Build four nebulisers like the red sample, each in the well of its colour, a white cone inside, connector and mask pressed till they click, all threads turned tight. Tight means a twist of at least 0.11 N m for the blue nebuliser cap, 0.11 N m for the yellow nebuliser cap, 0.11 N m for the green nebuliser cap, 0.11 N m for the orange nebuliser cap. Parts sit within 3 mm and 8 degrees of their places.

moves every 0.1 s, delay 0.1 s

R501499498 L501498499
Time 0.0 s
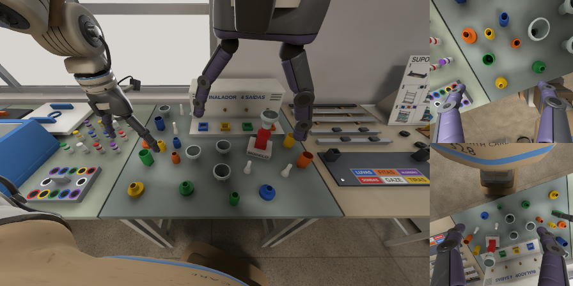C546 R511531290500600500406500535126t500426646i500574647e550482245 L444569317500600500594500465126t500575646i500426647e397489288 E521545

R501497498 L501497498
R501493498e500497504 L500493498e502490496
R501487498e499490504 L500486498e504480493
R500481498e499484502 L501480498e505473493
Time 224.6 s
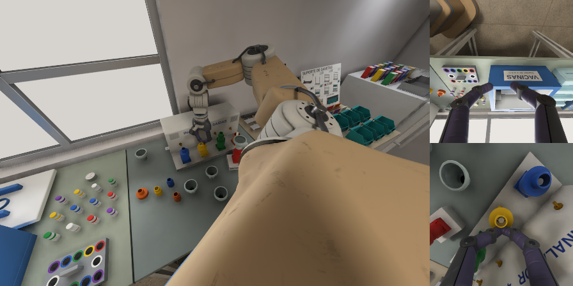C546 R485627374500600501418500558000t500496644i500504645e533536364 L368598191479591536414500450030t500524646i500477646e410535120 E439545

R501502498499521500500t500523485i500464473
R501502498499511500500t500522486i500465475
R501502498
R501502498500501500500i500464474
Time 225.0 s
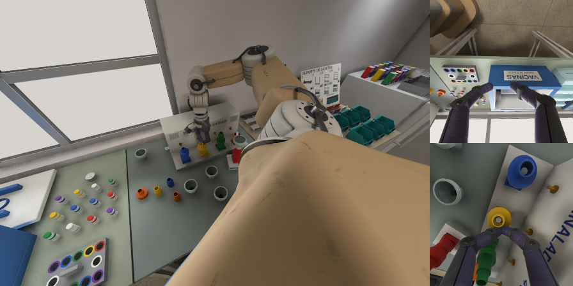C546 R485627374500600500431500572000t500496644i500504645e533536363 L368598191479591536414500450030t500524646i500477646e410535120 E439545

Rt500524485i500463473
Rt500525484i500462472
R501499499500500500500t500525483i500461470
Rt500526483i500460470
Rt500526482i500459468
Rt500527482i500458467
R501499499t500527481i500458466
hold
Rt500526481i500459466
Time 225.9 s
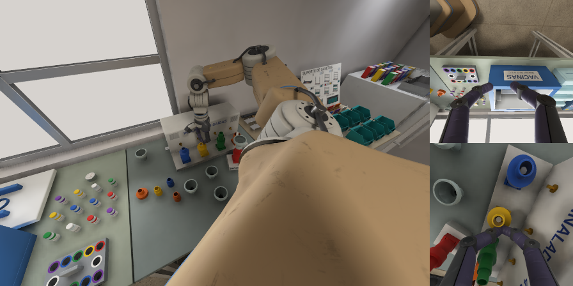C546 R485626374500600501431500573000t500496643i500505646e533536363 L369598191479591536414500450030t500524646i500477646e410535120 E439545

Rt500524483i500461469
Rt500524482i500461468
Rt500524482i500461467
Rt500524481
Rt500523482i500462467
R501498499i500463468
Rt500519485i500467472
Rt500504494i500486488
Rt500483501i500514501
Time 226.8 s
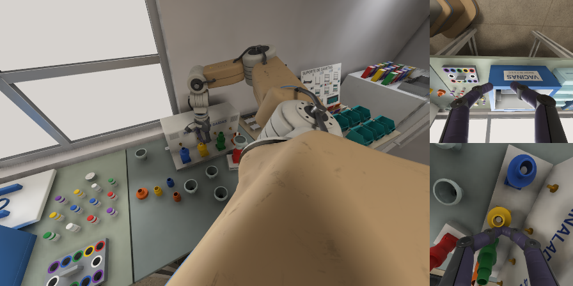C546 R485626374500600501431500573000t500494641i500504643e533536363 L369598191479591536414500450030t500524646i500477646e410535120 E439545

Rt500475504i500527505
Ri500527506
Rt500489502i500517503
R501498499t500499500i500505500
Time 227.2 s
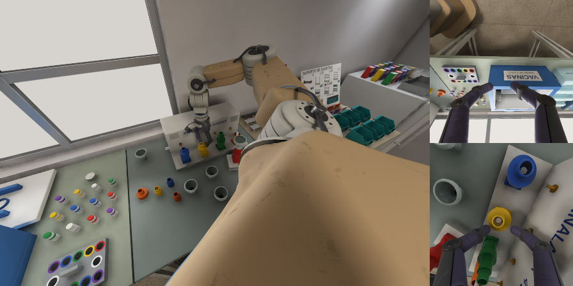C546 R485626374500600501431500573042t500470645i500528648e533536363 L369598191479591536414500450030t500524646i500477646e410535120 E439545

R501496498t500502501i500499500
R501492498t500500499i500492498
R501488498499500500500t500498501i500500499
R501486498t500505499i500490497
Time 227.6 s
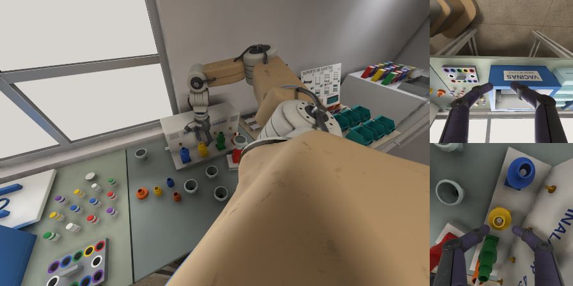C546 R485624373500600500431500572038t500470645i500525646e534535363 L369598191479591536414500450030t500524646i500477646e410535120 E439545

R501489499t500499501i500503500
Rt500502500i500495499
R501498499t500499501i500505501
hold
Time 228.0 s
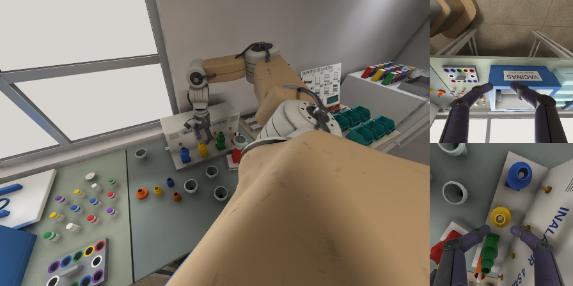C546 R485621373500600500431500573035t500472645i500523646e534535363 L369598191479591536414500450030t500524646i500477646e410535120 E439545

hold
hold
R500493501500496500500t500490500i500512500e494493499
R499487503501491499500t500488500i500513500e493488499
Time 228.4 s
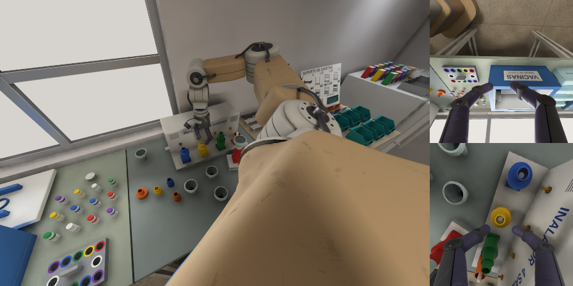C546 R485620373500600500429500571042t500470646i500529646e534533363 L369598191479591536414500450030t500524646i500477646e410535120 E439545

R497480505504481497500e488483498
R496476508506472496500e487480497
R496478510507467496500e488480496
R496485510508466497500
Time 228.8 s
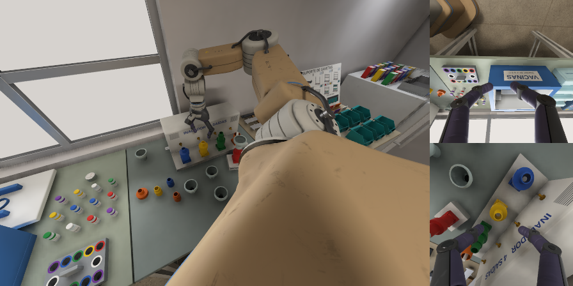C546 R484611377503600508408500539063t500460646i500539646e530525362 L369598191479591536414500450030t500524646i500477646e410534120 E439545

R497500508507472498500
R498516506505478499500
R500529504503488500500
R501534501501496500500
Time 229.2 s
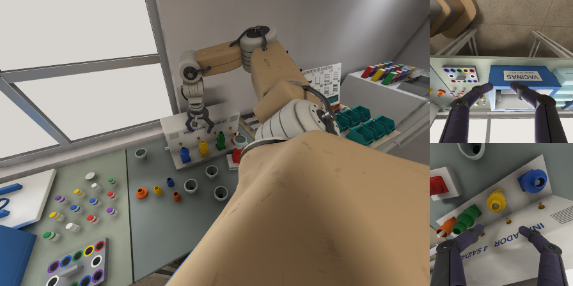C546 R482617381501599517400500508063t500460646i500539646e529527362 L369597191479591536414500450030t500524646i500477646e410534120 E439545

R501530499
R501521499e497516502
R501512499
R501505499
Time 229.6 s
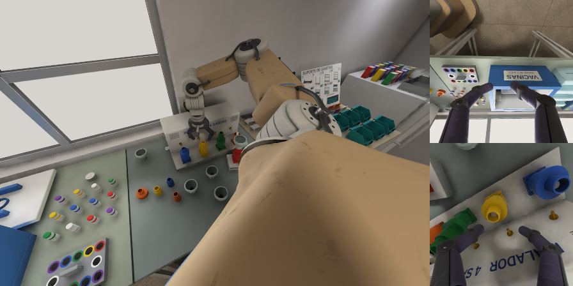C546 R482628381502599517400500507063t500460646i500539646e528533363 L369598191479591536414500450030t500524646i500477646e410534120 E439545

R501501499
hold
hold
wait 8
R501492499
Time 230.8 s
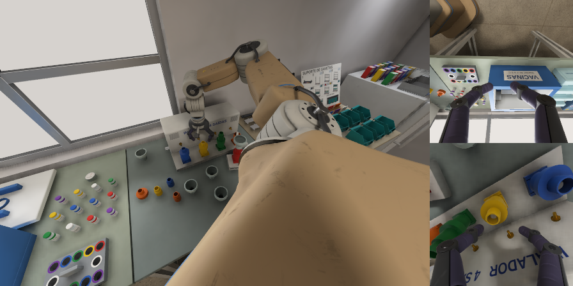C546 R482628381501599517400500507063t500460646i500539646e528534363 L369598191479591536414500450030t500524646i500477646e410534120 E439545

R501483499
R501469499501499500500
R501460500502498500500
R502464500507495500500
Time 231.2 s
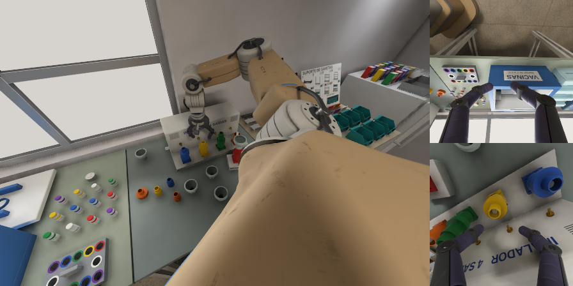C546 R482619380501598518400499506063t500460646i500539646e531530363 L369598191479591536414500450030t500524646i500477646e410534120 E439545

R503475500513492499500
R504497500516490499500
R504518501516490500500
R503530500511493501500
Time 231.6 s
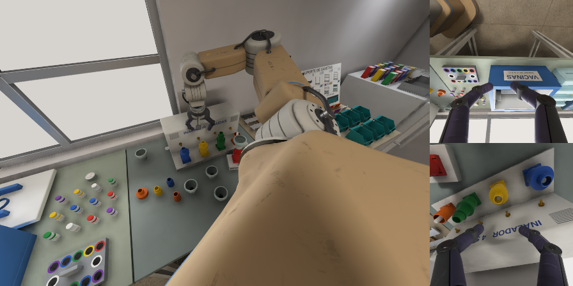C546 R483613382498593536400500494063t500460646i500539646e532530363 L368598191479591536414500450030t500524646i500477646e410534120 E439545

R502534499
R501528500501499500500e490510501
R501519500e492504500
R501510499e497504500
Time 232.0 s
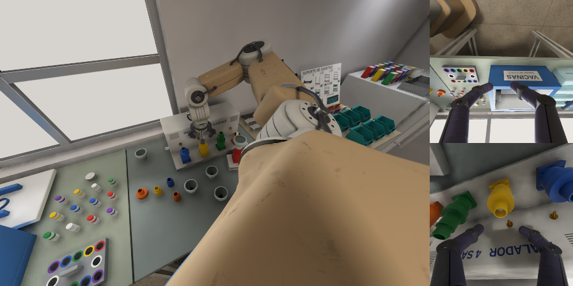C546 R483626382496590542401501489063t500460646i500539646e529534363 L368598191479591536414500450030t500524646i500477646e410534120 E439545

R501505499e499505500
R501502499e499503500
Re500503500
hold
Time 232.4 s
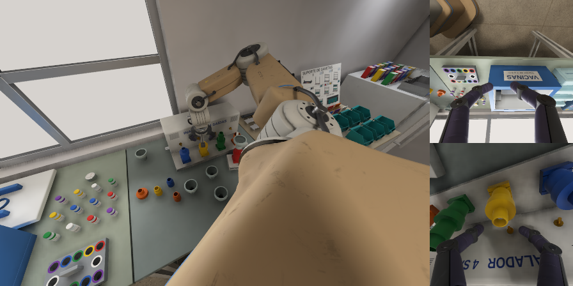C546 R483629382496590542401500489063t500460646i500539646e529536363 L369598191479591536414500450030t500524646i500477646e410534120 E439545

hold
hold
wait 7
R501495499
R501491499
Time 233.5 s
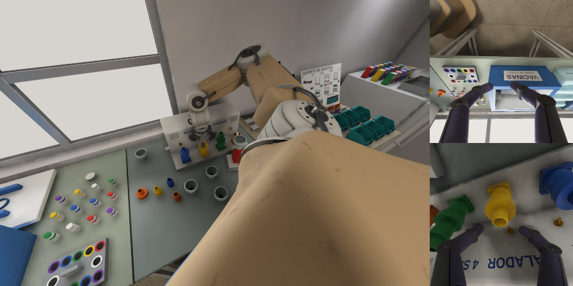C546 R483629382495591542401500489063t500460646i500539646e530536363 L369598191479591536414500450030t500524646i500477646e410535120 E439545

R501485500
R500479500
R501473499499500500500
R501472498498500500500
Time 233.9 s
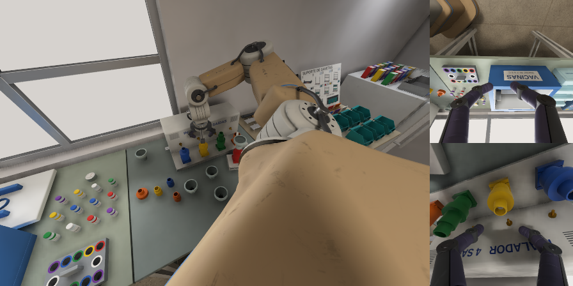C546 R483620382495591542401500489063t500460646i500539646e532533363 L369598191479591536414500450030t500524646i500477646e410535120 E439545

R502478496494500499500
R503487493489500498500t500506500i500494500
R503498490484500498500t500512500i500488500
R504507489480500498500t500512500i500488500
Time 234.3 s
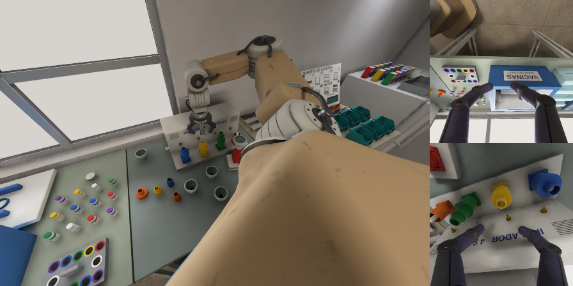C546 R484615379497596527401500489053t500465646i500535646e535531363 L368598191479591536414500450030t500524646i500477646e410535120 E439545

R503510489481500498500t500504499i500493499
R503509491484500499500t500515496i500478494
R502506493488500499500t500506499i500492498
R502503495493500500500t500516496i500479493
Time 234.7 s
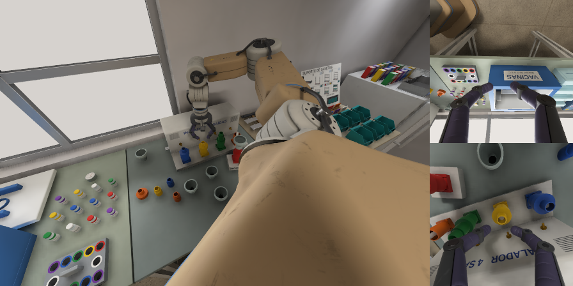C546 R485619374500600503401500489021t500479644i500517643e534533363 L369598191479591536414500450030t500524646i500477646e410535120 E439545

R501501498497500500500t500494502i500509503
hold
R501499499t500490503
hold
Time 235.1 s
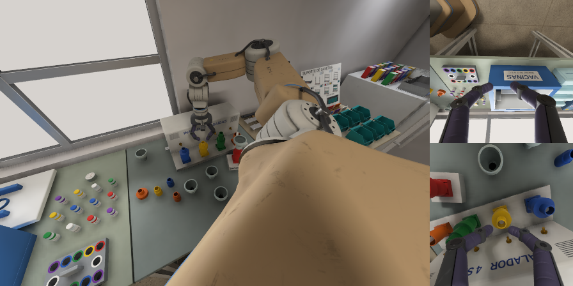C546 R485620374500600500401500489033t500474645i500524646e534533363 L369598191479591536414500450030t500524646i500477646e410535120 E439545

hold
R501502499
R501506499
R501510500e494501500
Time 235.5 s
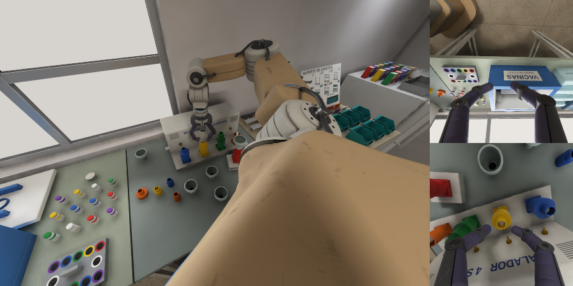C546 R485622374500600500401500489036t500473646i500526646e534533363 L369598191479591536414500450030t500524646i500477646e410535120 E439545

R501512500t500504500i500496500e494501500
R501510499t500506498i500492498
R501507499t500503500i500497500
R501503499t500507498i500490497
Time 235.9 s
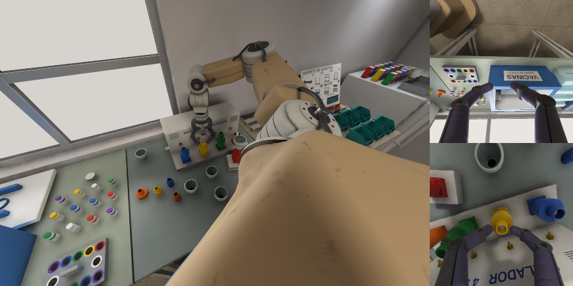C546 R485626374500600500401500489026t500478645i500521645e533534363 L369598191479591536414500450030t500524646i500477646e410535120 E439545

Rt500498501i500502501
Rt500507498i500490497
Rt500498501i500503501
Rt500507498i500490497
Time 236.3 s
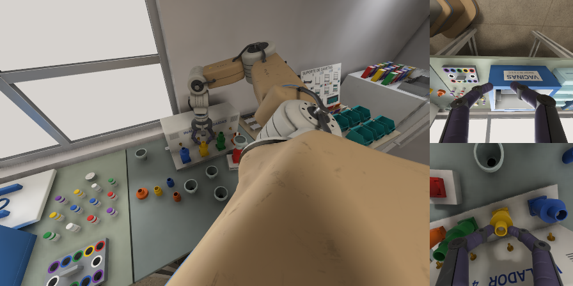C546 R485627374500600500401500489020t500481645i500517645e533534363 L369598191479591536414500450030t500524646i500477646e410535120 E439545

Rt500515494i500479491
Rt500521491i500470486
Ri500473486
Rt500520491i500472486
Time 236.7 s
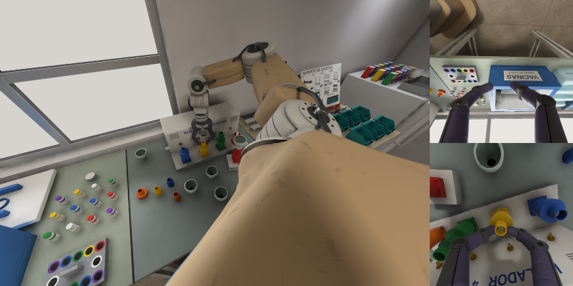C546 R485627374500600500401500489016t500483644i500515644e533534363 L369598191479591536414500450030t500524646i500477646e410535120 E439545

Rt500515494i500479491
Rt500509497i500488496
Rt500508498i500489497
R501499499500502500500t500510497i500486495
R501499499500508500500t500513495i500482492
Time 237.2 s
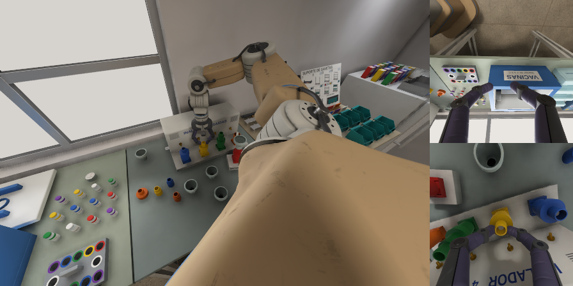C546 R485627374500600500401500489017t500482645i500516645e533534363 L369598191479591536414500450030t500524646i500477646e410535120 E439545

R501499500500514500500i500481492
R501499500500516500500t500514495i500479492
R501499499500514500500t500515494i500477490
R501499499500509500500t500519492i500473487
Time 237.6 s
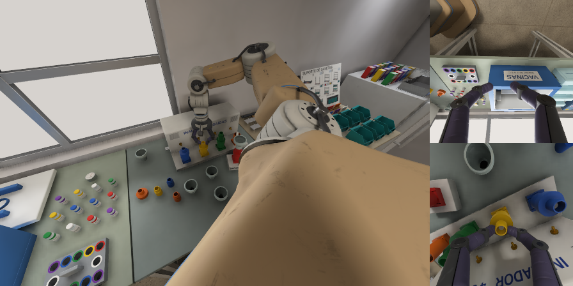C546 R485627374500600500400500509016t500483645i500515645e533535363 L369598191479591536414500450030t500524646i500477646e410535120 E439545

Rt500522490i500469483
Rt500525487i500465479
Rt500527485i500461475
Rt500530483i500458472
R501498499500504500500
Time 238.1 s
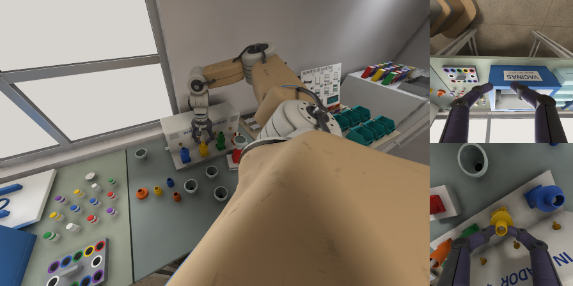C546 R485627374500600500401500513015t500484645i500515645e533535363 L369598191479591536414500450030t500524646i500477646e410535120 E439545

R501498499500507500500
R501499499500505500500
hold
hold
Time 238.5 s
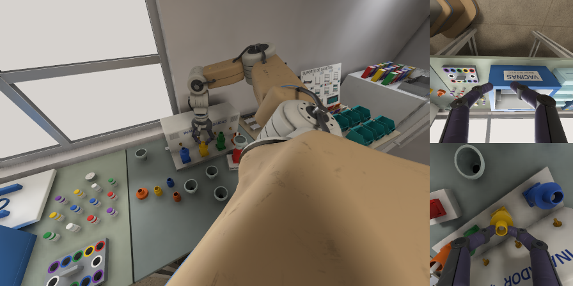C546 R485627374500600500402500520015t500484645i500515645e533535363 L369598191479591536414500450030t500524646i500477646e410535120 E439545

R501498499500501500500t500516493i500476489
Rt500499500i500499500
Rt500498500i500502500
Rt500496500i500504500
R501499500
hold
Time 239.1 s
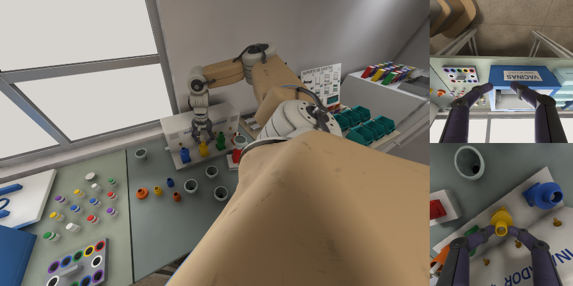C546 R485627374500600500402500520022t500480645i500519646e533535363 L369598191479591536414500450030t500524646i500477646e410535120 E439545

hold
Ri500501500
R500495499t500495501i500505501
R500488499i500506501
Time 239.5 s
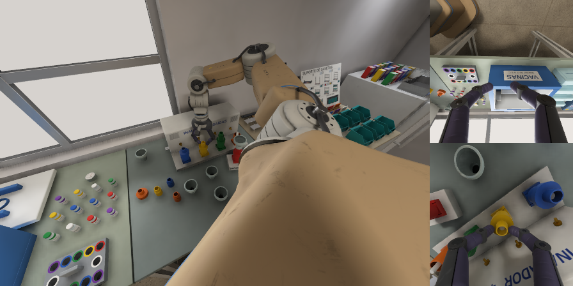C546 R485626374500600500402500520026t500478645i500521646e533535363 L369598191479591536414500450030t500524646i500477646e410535120 E439545

R496482495500496500500t500495501
R488479487500489500500
R477485479500480500500
R467494471500472500500t500499500i500501500e466491497
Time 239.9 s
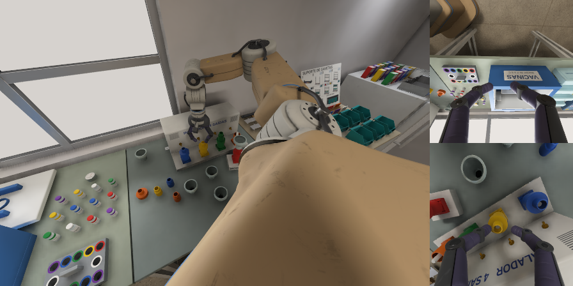C546 R479619369500600500400500504035t500474646i500526647e529532363 L368598191479591536414500450030t500524646i500477646e410535120 E439545

R462502466500468499500e456492494
R460505464500466500500e454494491
R460507464500466500500e455499489
R461508465500467501500e454503485
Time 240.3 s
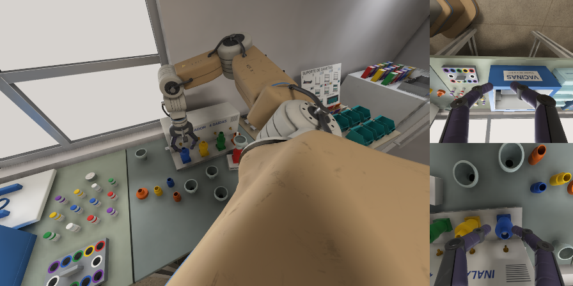C546 R463621354501600501410501456037t500473646i500526647e511529359 L369598191479591536414500450030t500524646i500477646e411534120 E439545

R460509464499466501500e453503481
R461509465499467500500e455503478
R462509466500467500500e456504474
R461509465500466501500e457505470
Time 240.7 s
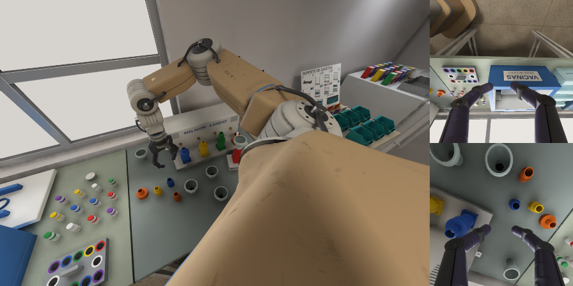C546 R445626339501600500444501417037t500473646i500526647e491531349 L369598191479591536414500450030t500524646i500477646e411535120 E439545

R460509466500466501500e458505465
R460509465499466501500
R464509468499469501500
R470511473500474501500
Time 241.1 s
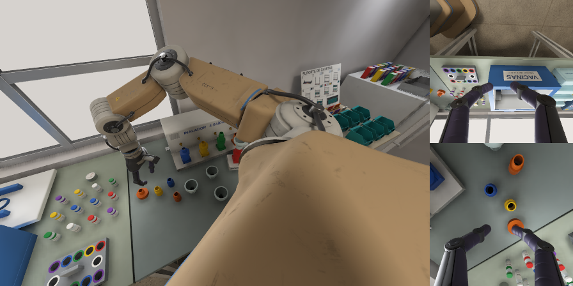C546 R428631324501600500490500401037t500473646i500526647e474534334 L369598191479591536414500450030t500524646i500477646e411535120 E439545

R480512482500481501500
R490513491500490501500
R498511497500496501500
R501507499
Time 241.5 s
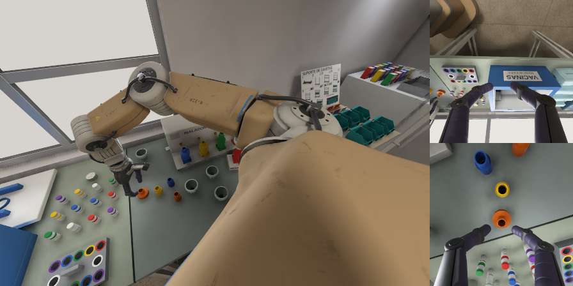C546 R421637319501600500509500400037t500473646i500526647e469539325 L369598191479591536414500450030t500524646i500477646e411535120 E439545

R502503501
hold
R502499500
hold
hold
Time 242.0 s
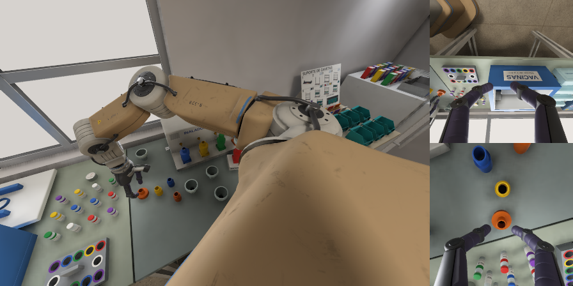C546 R421638318500600500509500400037t500473646i500526647e469539325 L369598191479591536414500450030t500524646i500477646e411535120 E439545

hold
hold
R503499501
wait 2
R502498501
hold
R502499500
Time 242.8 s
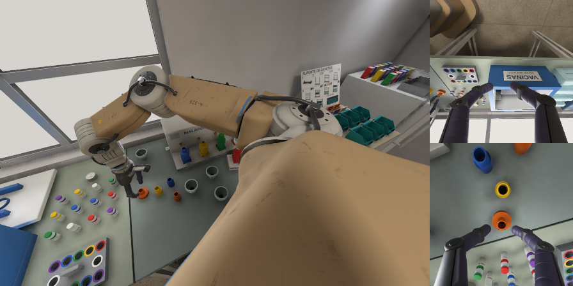C546 R422638319500600500509500400037t500473646i500526647e469539326 L369598191479591536414500450030t500524646i500477646e411535120 E439545

R501502500
R501506500
R501510500
R501511500t500504500i500496500
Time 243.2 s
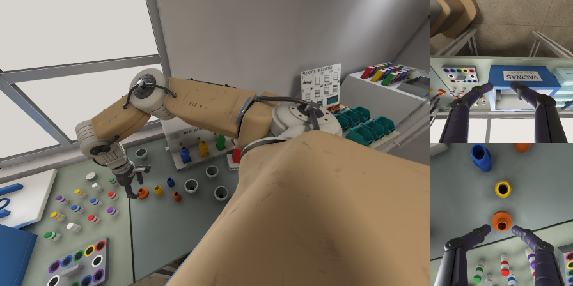C546 R421641319500600500509500400037t500473646i500526647e468542325 L369598191479591536414500450030t500524646i500477646e411535120 E439545

R502510500t500506499i500491498
R502507500t500504500i500496500
R502503500t500504500i500496500
Rt500504501i500497501
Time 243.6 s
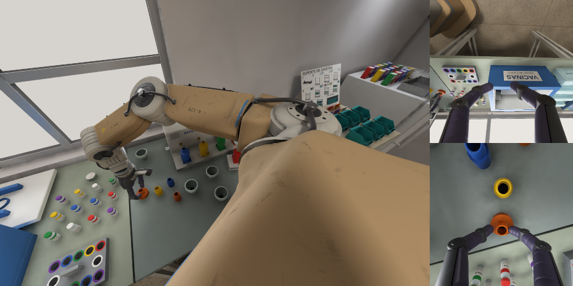C546 R421644319500600500509500400026t500478646i500521646e468544324 L369598191479591536414500450030t500524646i500477646e411535120 E439545

Rt500504500
Rt500505500i500496500
Rt500505500i500495500
Rt500505498i500492497
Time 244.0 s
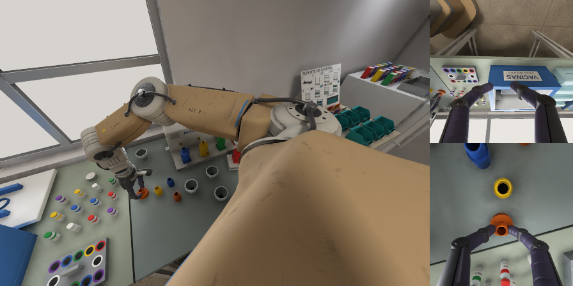C546 R421644319500600500509500400019t500483646i500518647e468544324 L369598191479591536414500450030t500524646i500477646e411535120 E439545

Rt500513494i500479491
Rt500521489i500468483
Rt500522489i500467482
R502498500t500522489i500467482
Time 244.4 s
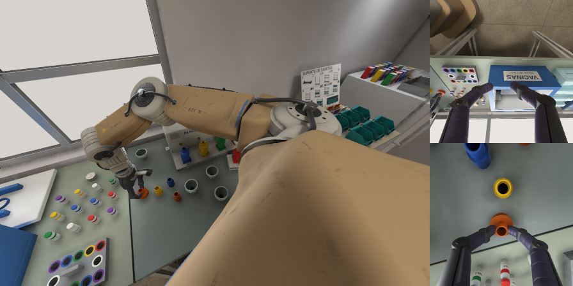C546 R421644319500600500509500400016t500484645i500516646e468544324 L369598191479591536414500450030t500524646i500477646e411535120 E439545

R502492500
R502484501
R502471501
R502462501500497500500
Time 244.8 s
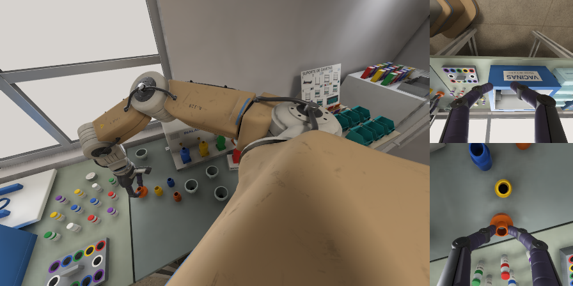C546 R421638319500600500509500400015t500485645i500516646e469540326 L369598191479591536414500450030t500524646i500477646e411535120 E439545

R503462504500490500500
R504469506500481500500
R505478510500473500500
R505484513500467500500
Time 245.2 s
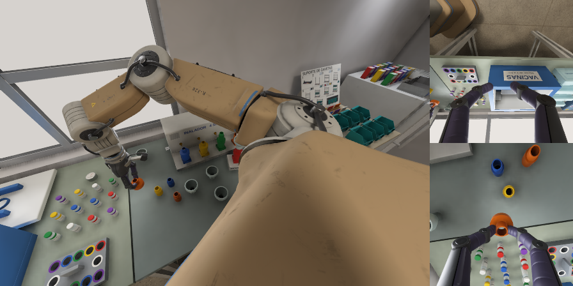C546 R422625321499600500534501406015t500485645i500516646e471529329 L369598191479591536414500450030t500524646i500477646e411535120 E439545

R506487514500464499500e504494504
R506487514500463499500e505499507
R506488514500463500500
R506488514500464500500e504494504
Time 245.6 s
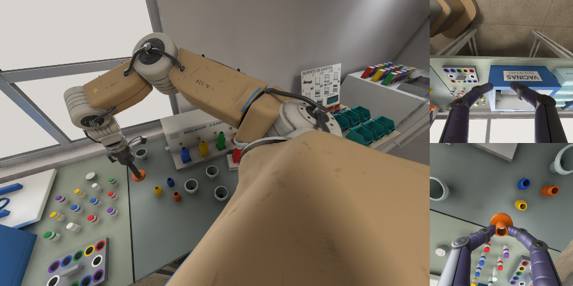C546 R424619327500600500578500438015t500485645i500516646e474526332 L369598191479591536414500450030t500524646i500477646e411534120 E439545

R506488514500463500500e504495504
R505488513500463500500e504497504
R506487513500463500500e504497504
R506487513500464500500e504495503
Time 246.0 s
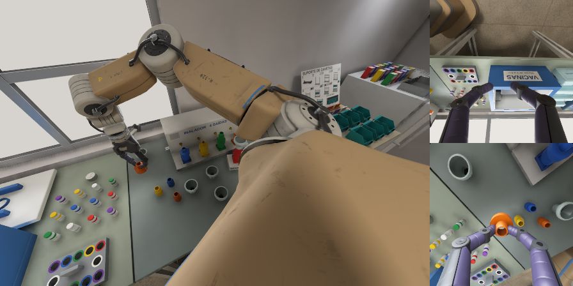C546 R425614333500600500599500488015t500485645i500516646e477523334 L369598191479591536414500450030t500524646i500477646e411535120 E439545

R506487514500463500500e503495502
R505488514500462500500e503494501
R505488513500463500500e503495501
R506488513500464500500e503497502
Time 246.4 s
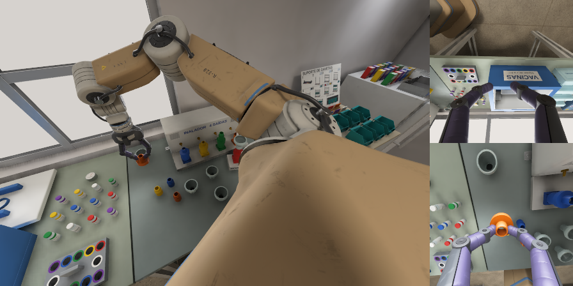C546 R427609339500600500590500543015t500485645i500516646e479520336 L369598191479591536414500450030t500524646i500477646e411535120 E439545

R506489513500466500500e502497501
R505489512500468500500e501495499
R504492509500476500500e500498499
R504494505500485500500e500498499
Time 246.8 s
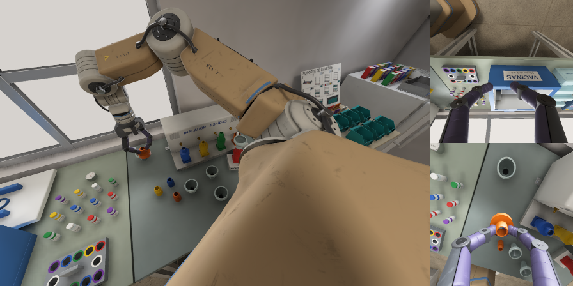C546 R428605344500600500562500578015t500485645i500516646e481518337 L369598191479591536414500450030t500524646i500477646e411535120 E439545

R503497502500493500500
hold
hold
B499500500
